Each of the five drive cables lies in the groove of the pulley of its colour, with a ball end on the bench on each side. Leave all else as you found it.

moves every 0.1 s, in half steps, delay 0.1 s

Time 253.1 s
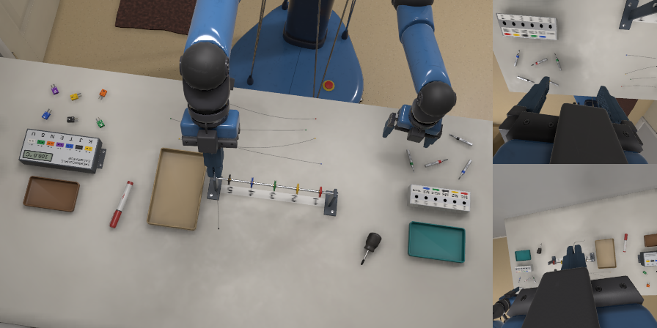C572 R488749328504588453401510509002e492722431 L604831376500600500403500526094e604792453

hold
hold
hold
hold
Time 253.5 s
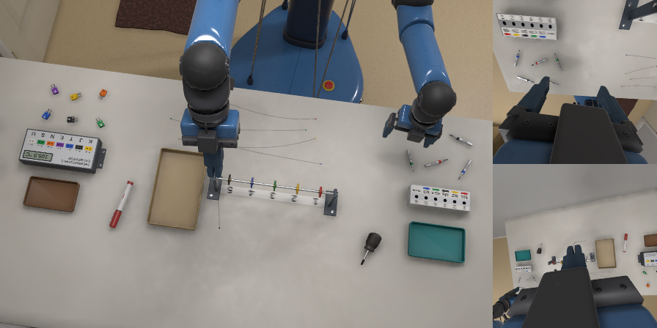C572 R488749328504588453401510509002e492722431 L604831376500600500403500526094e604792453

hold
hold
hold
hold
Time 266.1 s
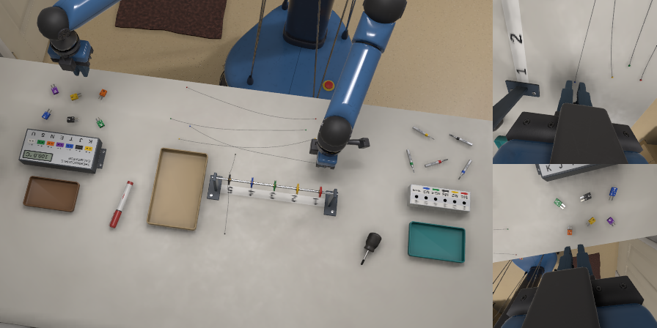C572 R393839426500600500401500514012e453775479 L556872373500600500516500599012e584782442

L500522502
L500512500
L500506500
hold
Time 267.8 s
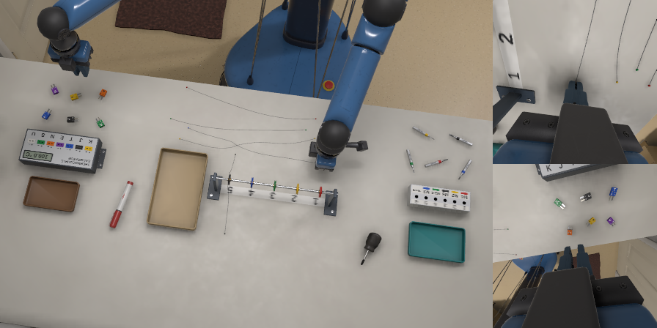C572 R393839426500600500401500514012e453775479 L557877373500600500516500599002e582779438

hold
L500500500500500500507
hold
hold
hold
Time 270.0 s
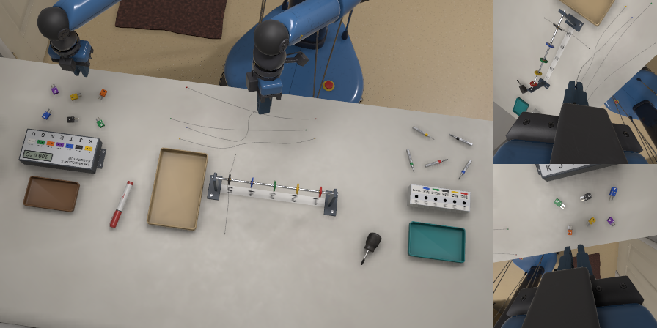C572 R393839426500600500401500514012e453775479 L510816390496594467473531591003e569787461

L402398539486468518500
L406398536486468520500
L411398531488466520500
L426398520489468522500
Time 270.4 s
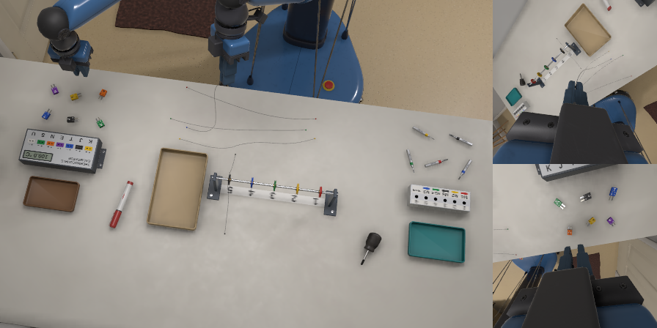C572 R393839426500600500401500514012e453775479 L489794399493589455447535578003e553778462

L444396503489470524500
L468398486491470523500
L488400469493470523500
L504408455495472523500
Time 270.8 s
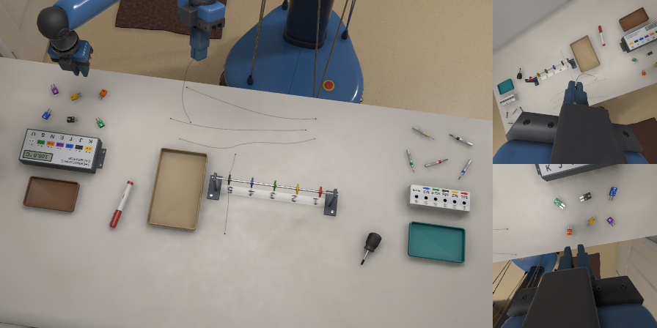C572 R393839426500600500401500514012e453775479 L476771400490584446425529559003e541766461

L515418448495474523500
L521440445497476523500
L521460445499478522500
L521478443501478520500
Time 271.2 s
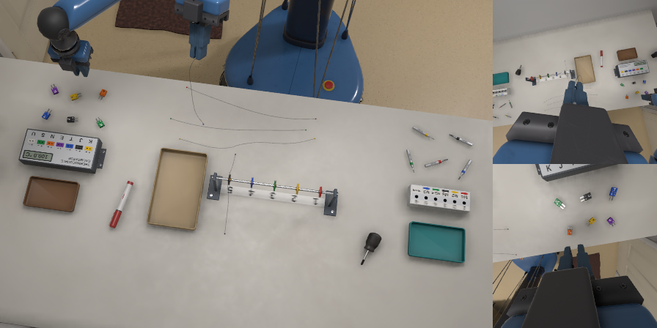C572 R393839426500600500401500514012e453775479 L478753389487580442410516541003e538758454

L521492441502480518500
L521498443504484516500
L521500443506486515500
L523500443505488511500
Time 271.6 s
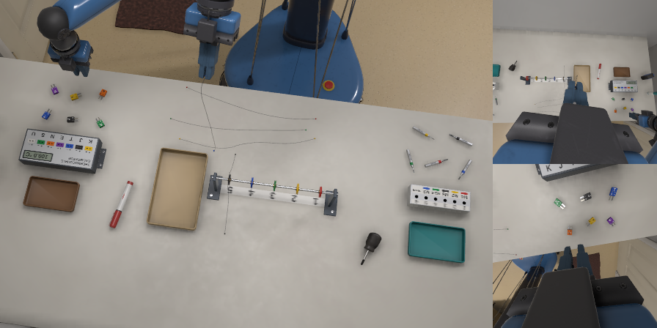C572 R393839426500600500401500514012e453775479 L483750376485579441404502527003e541755447

L523498443505492509500
L525500442505494507500
L527500440507496505500
L527498442506500503500
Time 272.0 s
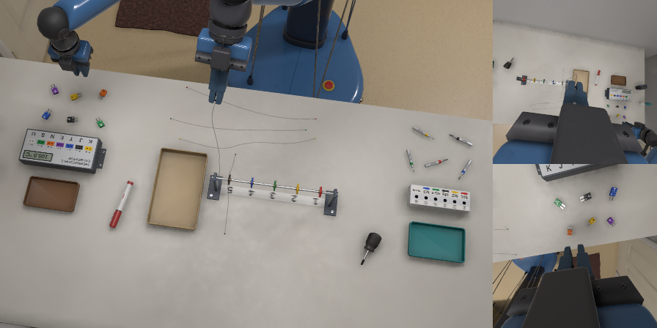C572 R393839426500600500401500514012e453775479 L488750363484581444402494520003e545752439

L527498442506502501500
L527498442506502501500
L527498442506500501500
L527500442506500499500
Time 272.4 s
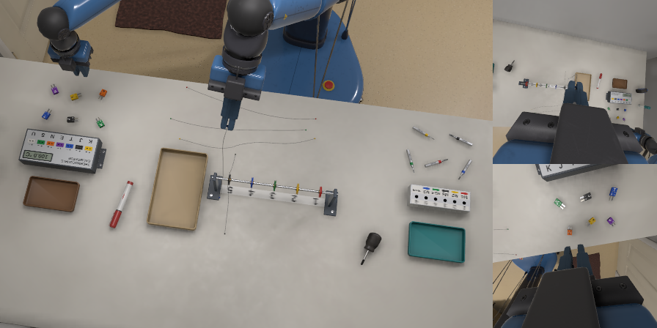C572 R393839426500600500401500514012e453775479 L494750350482584448402491520003e549745430

L527498442506500499500
L525498442506500499500
L523498447504500499500
L522498455504500499500
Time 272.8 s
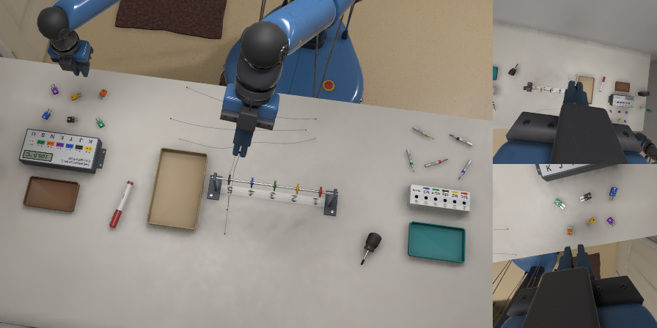C572 R393839426500600500401500514012e453775479 L499750336483586453402491519003e552734423

L518498463504500499500
L511498474
L506498487502500500500
L503498496
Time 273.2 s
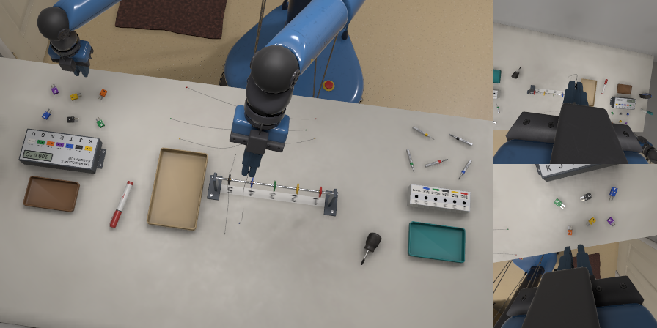C572 R393839426500600500401500514012e453775479 L503750328483588455402491519003e555723418

hold
hold
hold
hold
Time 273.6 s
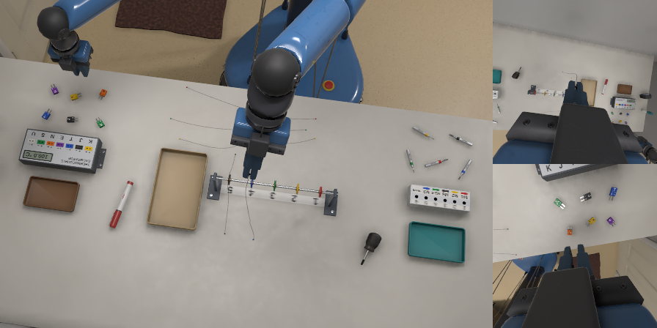C572 R393839426500600500401500514012e453775479 L503750327483588456402491519003e555721418

hold
hold
hold
hold
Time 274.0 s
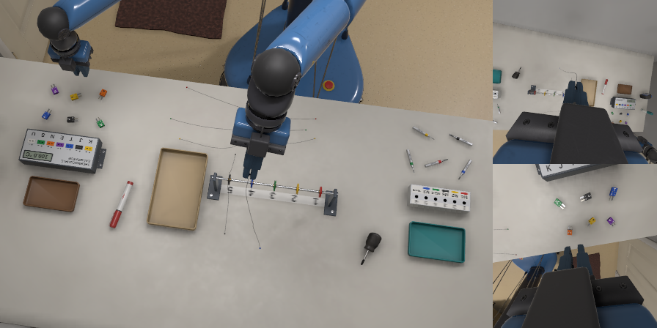C572 R393839426500600500401500514012e453775479 L503750327483588456402491519003e555721418

hold
hold
hold
hold
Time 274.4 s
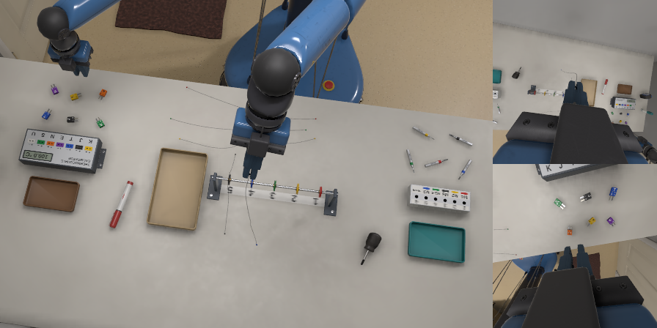C572 R393839426500600500401500514012e453775479 L503750327483588456402491519003e555721418

hold
hold
hold
hold
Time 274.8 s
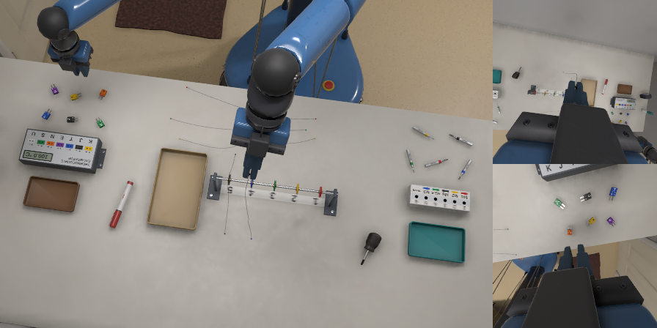C572 R393839426500600500401500514012e453775479 L503750327483588456402491518003e555721418

hold
hold
hold
hold
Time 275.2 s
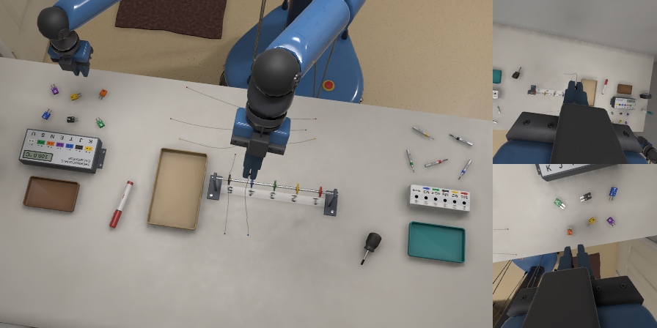C572 R393839426500600500401500514012e453775479 L503750327483588456402491519003e555721418

hold
hold
hold
hold
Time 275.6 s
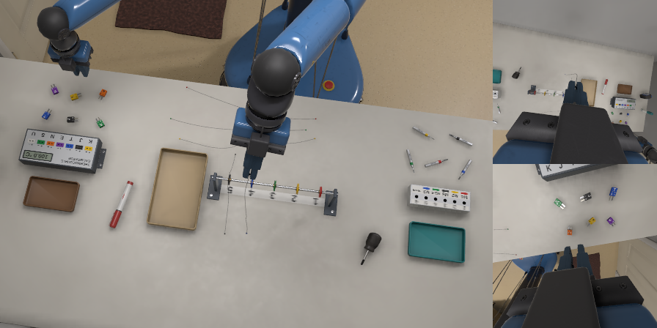C572 R393839426500600500401500514012e453775479 L503750327483588456402491519003e555721418

hold
hold
hold
hold
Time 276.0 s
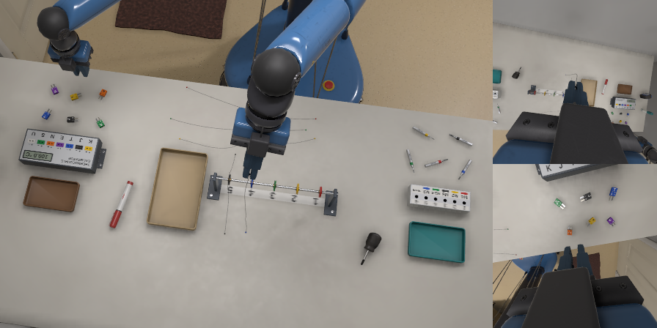C572 R393839426500600500401500514012e453775479 L503750327483588456402491519003e555721418

hold
hold
hold
hold
hold
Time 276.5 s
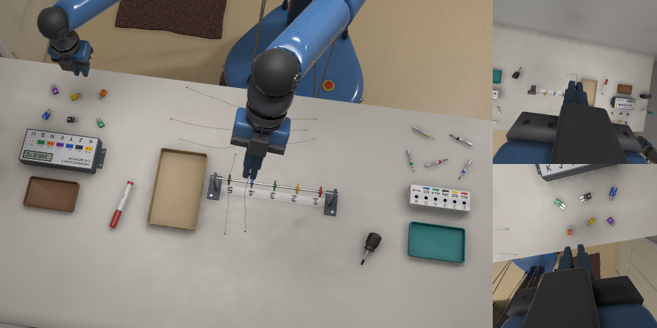C572 R393839426500600500401500514012e453775479 L503750327483588456402491519003e555721418

hold
hold
hold
hold
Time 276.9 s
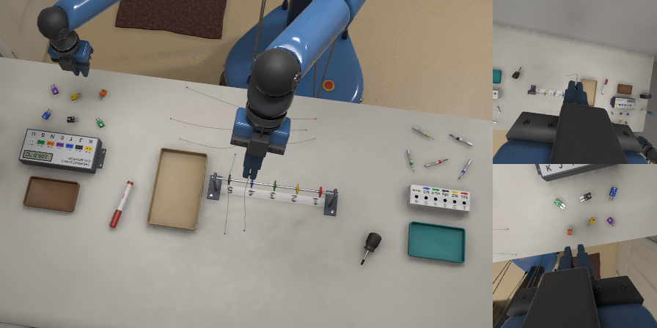C572 R393839426500600500401500514012e453775479 L503750327483588456402491518003e555721418

hold
hold
hold
hold
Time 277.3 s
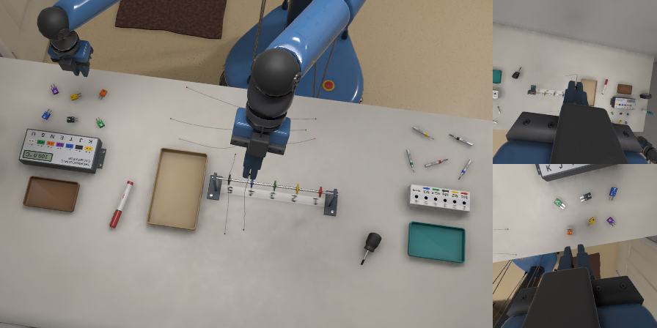C572 R393839426500600500401500514012e453775479 L503750327483588456402491518003e555721418

hold
hold
L502522500
L502546500
L502562500
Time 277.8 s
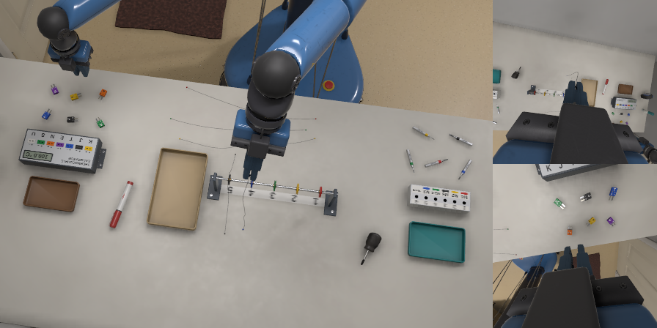C572 R393839426500600500401500514012e453775479 L504754327484588456402491518003e555722418

L500572500
L500580500502500502500
L500582502
L502572504504500499500
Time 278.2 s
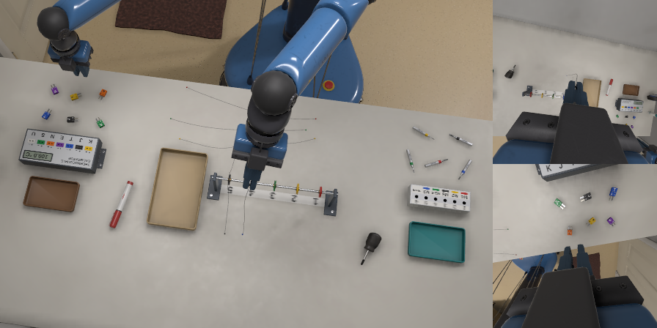C572 R393839426500600500401500514012e453775479 L504771327483589457402490518003e556730419

L501556506504500499500
L502540514506500499500
L503534522510502499500
L504526528512502498500
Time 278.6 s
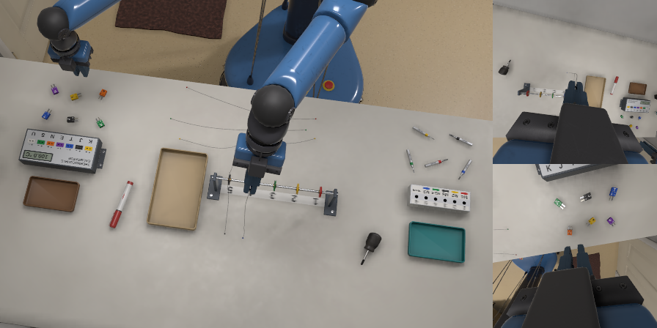C572 R393839426500600500401500514012e453775479 L504783329484590461402490518003e557734419

L506526533514500498500
L506526546514500498500
L507522554512500498500
L509522555510500497500
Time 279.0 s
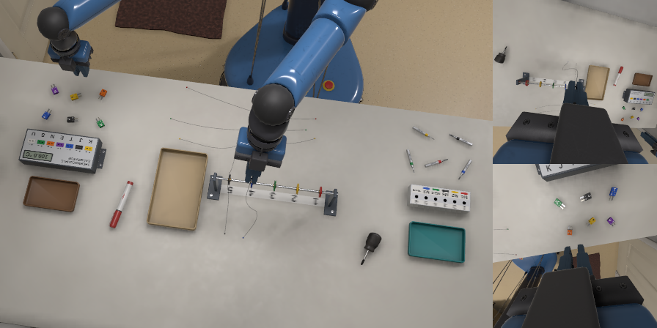C572 R393839426500600500401500514012e453775479 L505789338485594470402490518003e558740421

L509518551508500497500
L508514547506500499500
L506514546506500499500
L505512542
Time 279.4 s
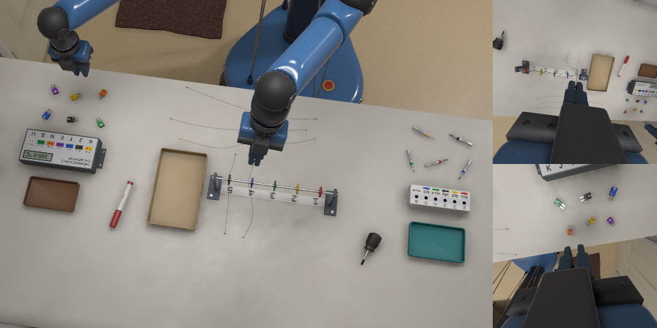C572 R393839426500600500401500514012e453775479 L507792349486596475402490517003e559753427

L505508536502500500500
L505504522
hold
hold
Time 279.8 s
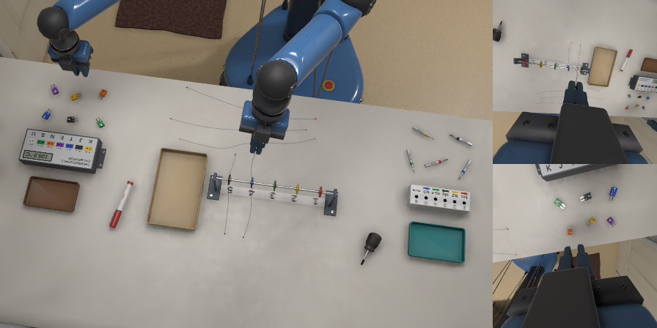C572 R393839426500600500401500514012e453775479 L508794355486596476402490517003e561761432

hold
hold
L500500500
hold
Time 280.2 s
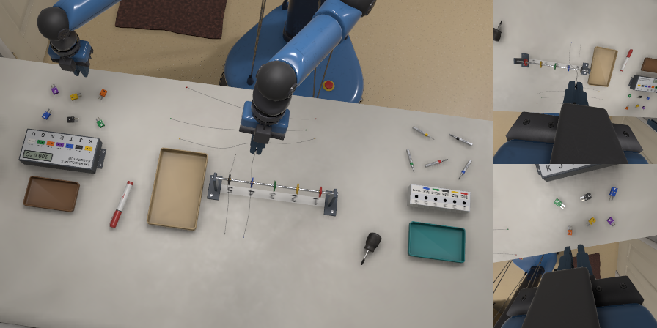C572 R393839426500600500401500514012e453775479 L508794355486596476402490517003e561760432

hold
hold
hold
L501502504
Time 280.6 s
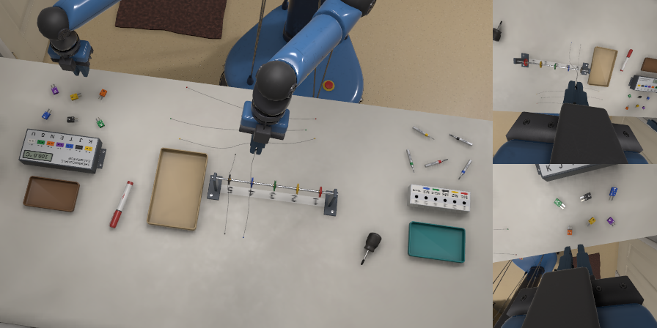C572 R393839426500600500401500514012e453775479 L508794355486596476402490517003e561760432

L501504508
L502506512
L504506514
L504506514
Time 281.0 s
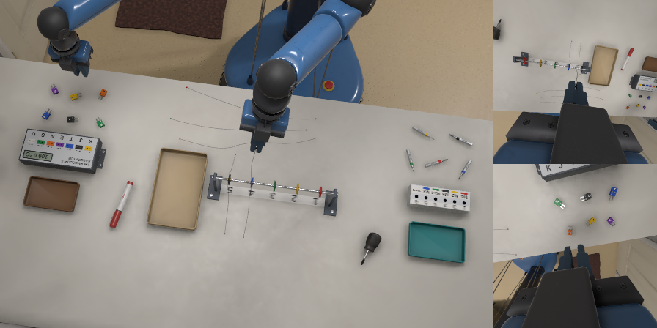C572 R393839426500600500401500514012e453775479 L508795357486596476402490517003e561762433

L501506510
hold
L500500502
hold
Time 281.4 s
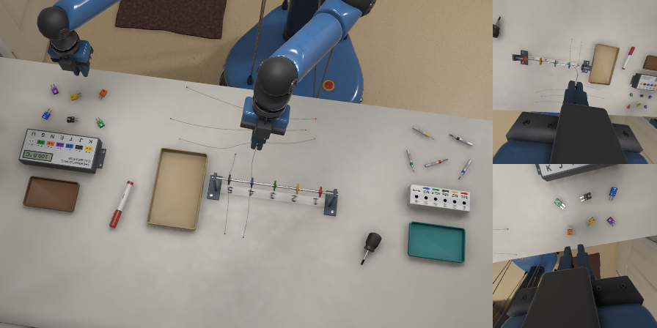C572 R393839426500600500401500514012e453775479 L508796358486596476402490517003e561764434

hold
hold
L500498502
L501500504
L501502506
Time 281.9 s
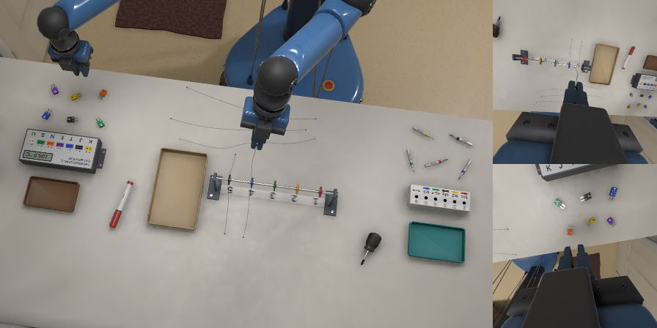C572 R393839426500600500401500514012e453775479 L508796359486596476402490517003e561764434

L501504510
L504506514
L504508516
L502510518498500500500
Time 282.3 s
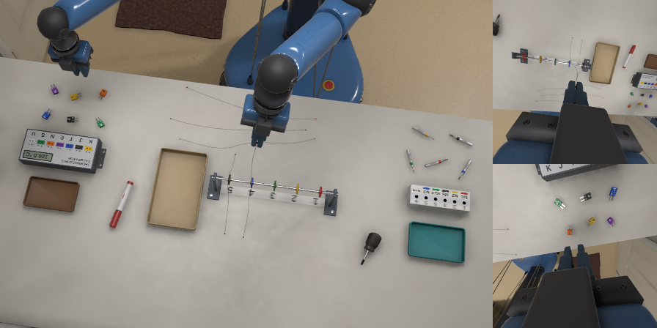C572 R393839426500600500401500514012e453775479 L509797361486596476402490517003e562766436

L503514524496500501500
L505516526
L504510516
L501502506
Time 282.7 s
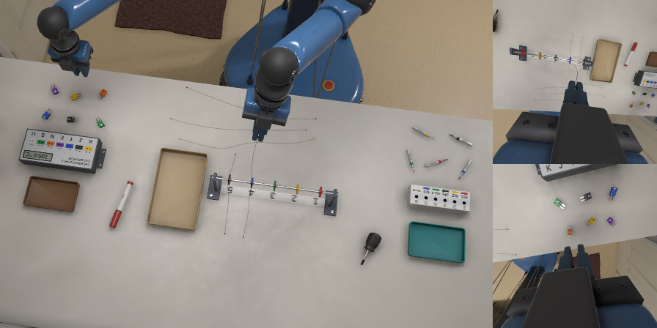C572 R393839426500600500401500514012e453775479 L509800365486596474402490517003e564772440

hold
hold
hold
L504510516498500500500
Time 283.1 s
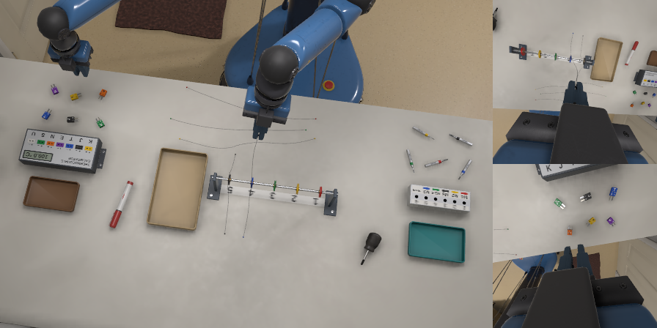C572 R393839426500600500401500514012e453775479 L509801366486596474402490517003e564772441

L508524531496500501500
L509532537496500501500
L509536539
L510544543498500500500
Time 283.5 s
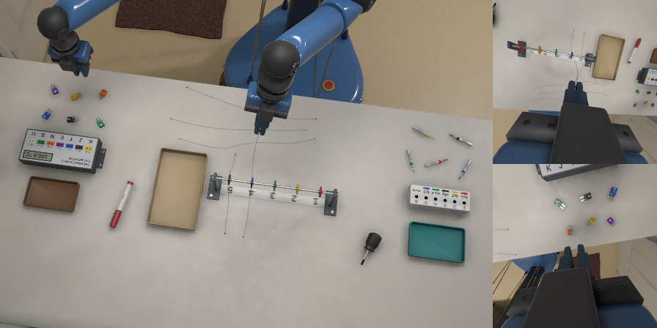C572 R393839426500600500401500514012e453775479 L511805371485595472402490517003e566778446

L510552545
L510562549
L509570551502498498500
L506576550504498498500
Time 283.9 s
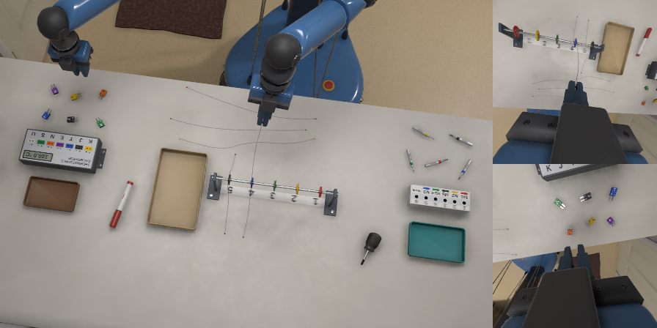C572 R393839426500600500401500514012e453775479 L513817382485595471402490517003e572786456

L505580542504500498500
L504582530505500495500
L501584520507498493500
L500584512507498493500
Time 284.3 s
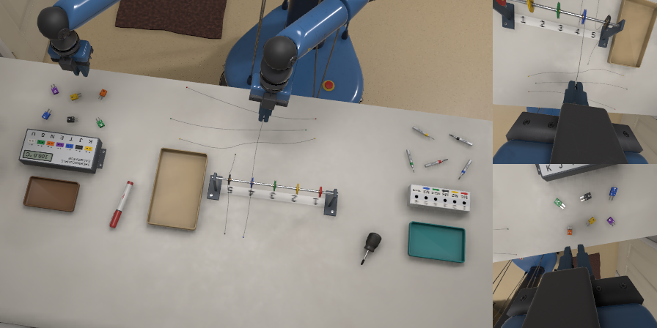C572 R393839426500600500401500514012e453775479 L514835391488596474402493516003e575791463

L499582504505500495500
L497580494503500496500
L496580484503498496500
L495576476499498496500
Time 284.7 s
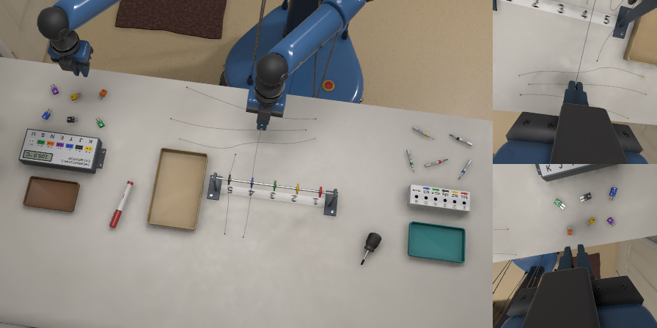C572 R393839426500600500401500514012e453775479 L513854392494597479401497515003e573789461

L494568472496500497500
L494558472494500499500
L495550474494500501500
L495536480
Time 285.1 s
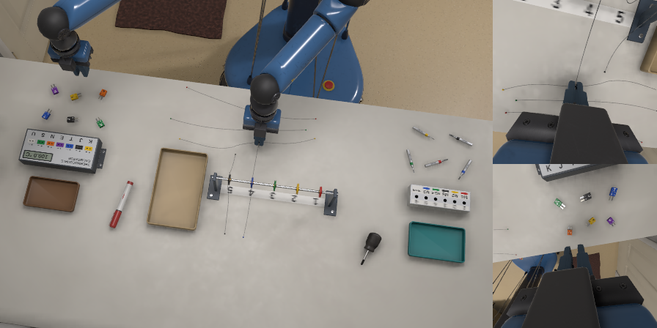C572 R393839426500600500401500514012e453775479 L512870386496597477401500514003e566782453

L498520488500500500510
hold
hold
hold
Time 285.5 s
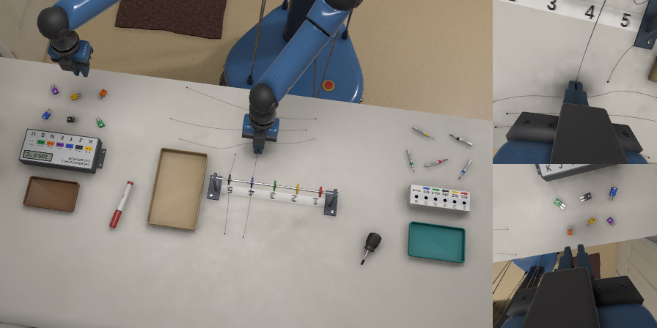C572 R393839426500600500401500514012e453775479 L512875383496597476401500514007e558771444

hold
hold
hold
hold
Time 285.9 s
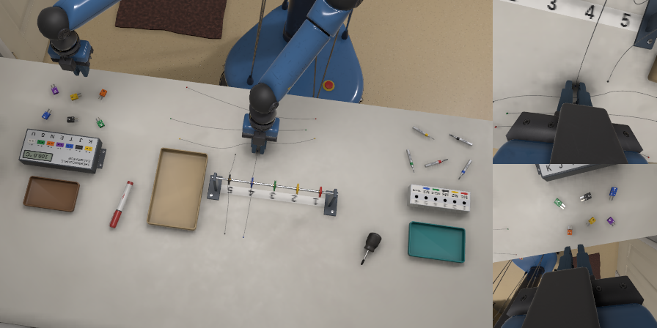C572 R393839426500600500401500514012e453775479 L512875383496597476401500514013e559772445

L500486500
L500470500
L510460503502504498500
L525452505501512496500
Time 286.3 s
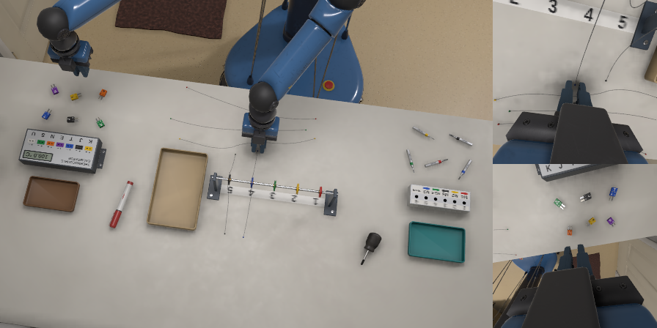C572 R393839426500600500401500514012e453775479 L512872383496597476401500514013e562777448

L548456510505530493500
L570470515509550489500
L589486519512568486500
L600498522516580484500
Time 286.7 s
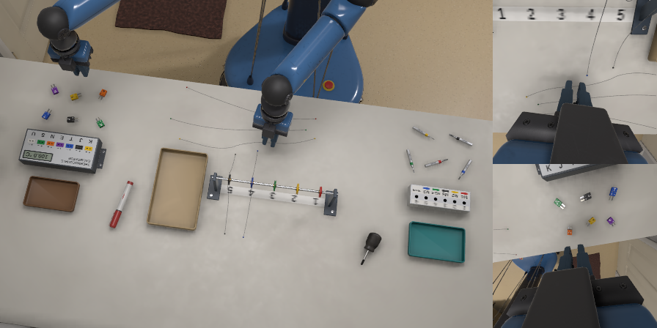C572 R393839426500600500401500514012e453775479 L521863386497598481407504536013e574787456

L602506521516586486500
L597510520515584490500
L583510518513572492500
L562508514511556495500
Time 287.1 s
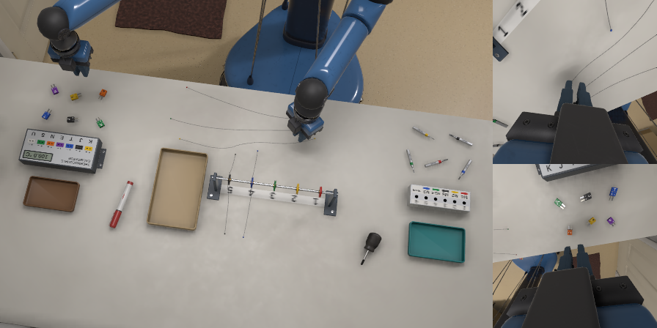C572 R393839426500600500401500514012e453775479 L543864390498600494447504585013e585793461

L539506509508536497500
L517502504504516498500
hold
hold
